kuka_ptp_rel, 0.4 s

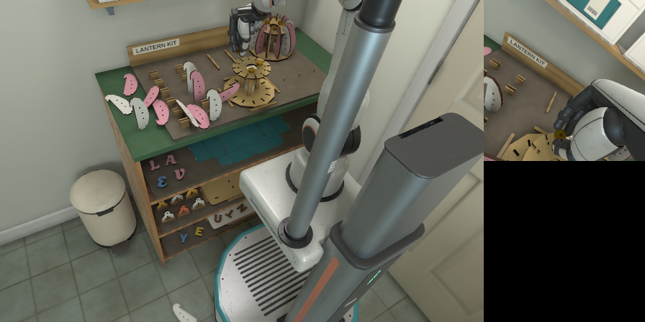R joints 9 1 119 3 26 -20, 611 -51 1044, 1 1 -100, 100 -6 1, 14, tips 22 48 177, 34 83 178, 8 83 177, -14 61 80, -31 59 72. Torso joints 533. Base. Camera -336 526 1699, 55 -37 -75, -49 -87 7

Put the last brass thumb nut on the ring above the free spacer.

PTP_REL {A1 2.37, A2 -0.31, A3 2.86, A4 7.32, A5 -1.95, A6 -9.51}
GRIP(0.0)
